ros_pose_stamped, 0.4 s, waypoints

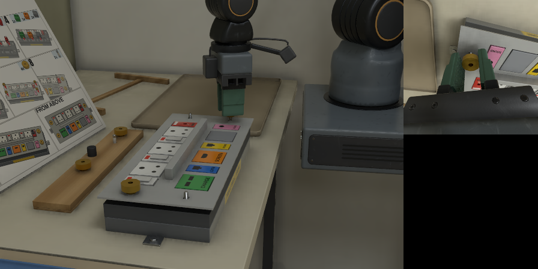R 310 179 83, 0 1 -100, -35 94 1, 24. Base. Camera 189 1116 381, 17 -92 -35, -98 -18 -1
pose: {position: {x: 0.3101, y: 0.1785, z: 0.0827}, orientation: {x: 0.178, y: -0.984, z: -0.004, w: 0.000}}
gripper: {position: 0.0239}
base: {forward: 0.0000, left: 0.0000, turn_left: 0.000}

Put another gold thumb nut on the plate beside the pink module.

pose: {position: {x: 0.3100, y: 0.1784, z: 0.0804}, orientation: {x: 0.178, y: -0.984, z: -0.004, w: 0.000}}
gripper: {position: 0.0001}
